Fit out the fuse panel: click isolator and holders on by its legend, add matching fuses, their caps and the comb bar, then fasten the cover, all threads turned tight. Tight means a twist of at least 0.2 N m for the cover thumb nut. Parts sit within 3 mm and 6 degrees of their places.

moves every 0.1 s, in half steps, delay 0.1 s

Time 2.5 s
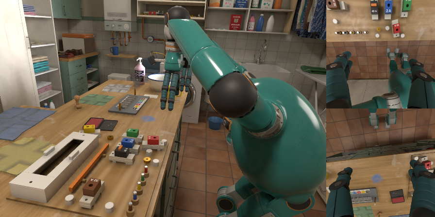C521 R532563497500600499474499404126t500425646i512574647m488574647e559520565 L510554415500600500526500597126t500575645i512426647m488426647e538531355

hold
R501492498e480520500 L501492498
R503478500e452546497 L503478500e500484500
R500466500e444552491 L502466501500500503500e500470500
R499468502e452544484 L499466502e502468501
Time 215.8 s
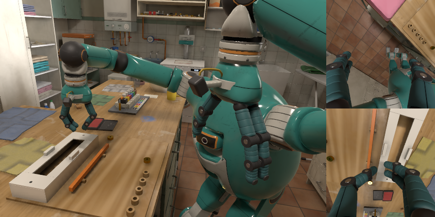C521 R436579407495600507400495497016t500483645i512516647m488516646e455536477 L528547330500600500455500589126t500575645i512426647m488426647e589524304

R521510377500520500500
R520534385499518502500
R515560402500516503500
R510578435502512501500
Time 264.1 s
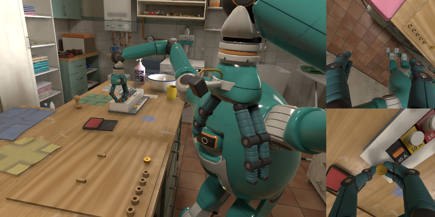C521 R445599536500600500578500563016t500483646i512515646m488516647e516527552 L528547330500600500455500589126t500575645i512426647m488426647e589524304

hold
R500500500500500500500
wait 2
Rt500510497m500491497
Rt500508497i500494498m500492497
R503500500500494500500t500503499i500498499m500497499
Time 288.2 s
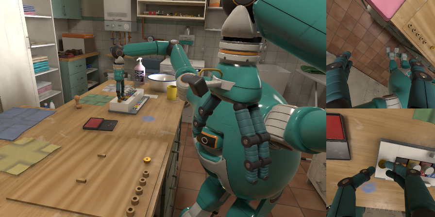C521 R446590534500600499495501600023t500479645i512517646m488520646e517529553 L528547330500600500455500589126t500575645i512426647m488426647e589524304

R511442404500444500500m500506500
R515470389500432500500t500498501e458516496
R516490387500426497500
R514498393498424499500
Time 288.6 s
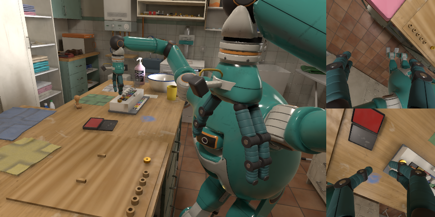C521 R449580513500600500453500588037t500473645i512526646m488527646e512530553 L528547330500600500455500589126t500575645i512426647m488426647e589524304

R513502401498424499500
R511500407500424500500
R514500411500426500500
R514500413498426499500
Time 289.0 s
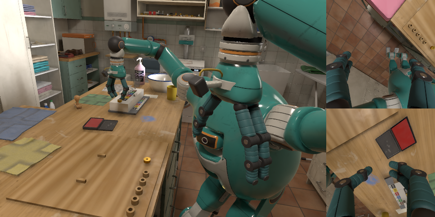C521 R452580492500600501413500549037t500472646i512526646m488527646e500533549 L528547330500600500455500589126t500575645i512426647m488426647e589524304

R514500416498424499500
R516500417498424499500
R518500419498426499500
R519500420498426499500
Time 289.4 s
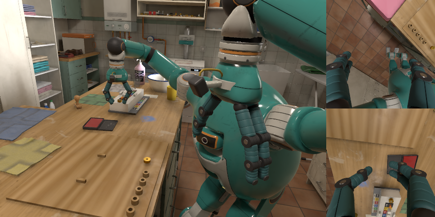C521 R455580476500600500400500502037t500472646i512526646m488527646e485537542 L528547330500600500455500589126t500575645i512426647m488426647e589524304

R522500419500424500500e439510445
R526500420500424500500
R530500423500426500500
R532500422498426499500
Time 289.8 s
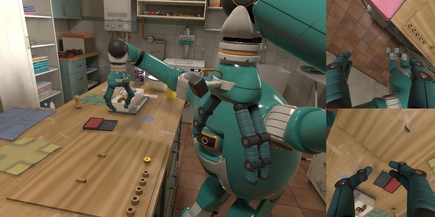C521 R461580457500600501418500442037t500472646i512526646m488527646e472540529 L528547330500600500455500589126t500575645i512426647m488426647e589524304

R537500423498424499500
R544500423498424499500
R551500423500426500500
R557502425500426500500e471490411
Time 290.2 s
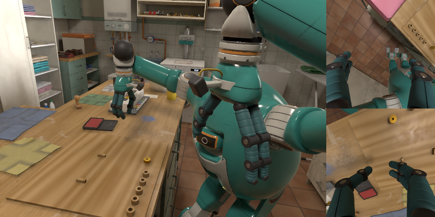C521 R469579441500600500462500408037t500472646i512526646m488527646e461542513 L528547330500600500455500589126t500575645i512426647m488426647e589524304

R566504424500424500500e476484411
R571510423498424499500e479496400
R572538426498428499500e480520399
R563566435498434499500
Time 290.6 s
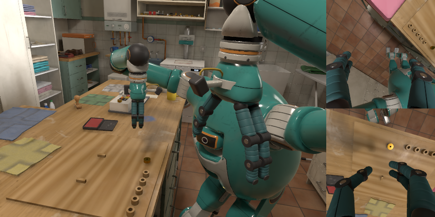C521 R484582424500600501517501401037t500472646i512526646m488527646e455541492 L528547330500600500455500589126t500575645i512426647m488426647e589523304

R542580456500448500500
R521584478500466500500
R508570493498484499500
R501552498
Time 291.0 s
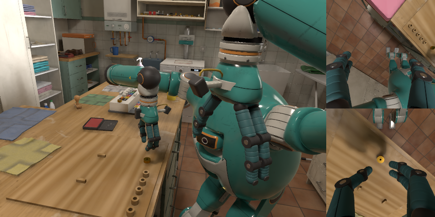C521 R491598416499600501549501413037t500472646i512526646m488527646e452551477 L528547330500600500455500589126t500575645i512426647m488426647e589524304

R500530500
R500512500
R500502500
hold
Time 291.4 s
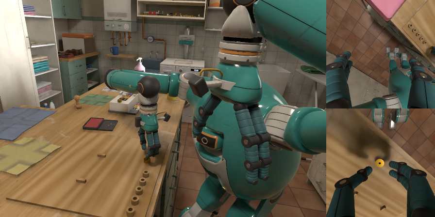C521 R491604416500600500549500413037t500472646i512526646m488527646e452556478 L528547330500600500455500589126t500575645i512426647m488426647e589524304

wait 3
R499522504t500505500i500496501m500496501
R498542509
R500542507t500505500i500495500m500495500
R500530503t500505500i500494500m500494500
